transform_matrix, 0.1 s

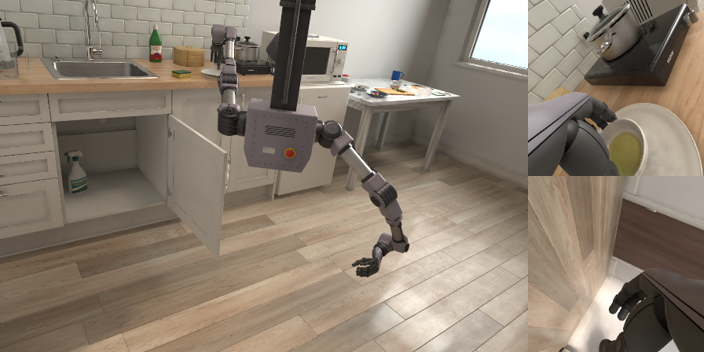R -172 -424 143, -20 94 -28, -97 -22 -5, 34, tips 15 22 124, 23 71 125, 5 72 126, -13 72 122, -33 72 109. L 689 374 806, 4 4 -100, -100 -6 -4, 74, tips 15 -2 124, 25 -92 125, 5 -91 126, -14 -86 122, -36 -87 110. Base. Camera -1582 54 1199, 91 -1 -42, 5 -99 11
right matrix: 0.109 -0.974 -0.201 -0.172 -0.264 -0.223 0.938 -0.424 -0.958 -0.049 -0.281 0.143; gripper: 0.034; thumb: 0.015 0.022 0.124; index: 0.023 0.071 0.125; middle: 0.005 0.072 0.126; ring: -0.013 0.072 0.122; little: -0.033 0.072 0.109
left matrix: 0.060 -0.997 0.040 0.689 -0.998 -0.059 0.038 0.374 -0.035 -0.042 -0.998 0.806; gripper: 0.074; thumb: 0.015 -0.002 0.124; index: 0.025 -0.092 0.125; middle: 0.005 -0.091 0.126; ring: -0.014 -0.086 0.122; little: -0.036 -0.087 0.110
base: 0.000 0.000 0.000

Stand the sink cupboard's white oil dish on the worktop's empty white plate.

left matrix: -0.044 -0.998 0.048 0.699 -0.999 0.046 0.026 0.377 -0.028 -0.047 -0.999 0.790; gripper: 0.059; thumb: 0.018 -0.022 0.124; index: 0.024 -0.078 0.125; middle: 0.005 -0.086 0.125; ring: -0.015 -0.086 0.122
